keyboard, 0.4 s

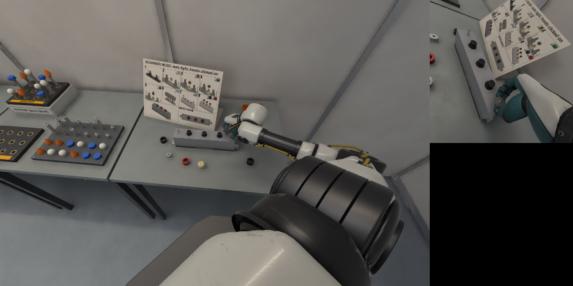R 71 626 522, 1 100 0, -53 0 85, 17, tips 15 31 124, 24 63 125, 6 62 125, -10 41 57, -21 41 52. Base. Head -41 53. Camera 1539, 0 80 60, 100 0 0

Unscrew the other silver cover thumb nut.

> q29 x15 ring -1 2 -1
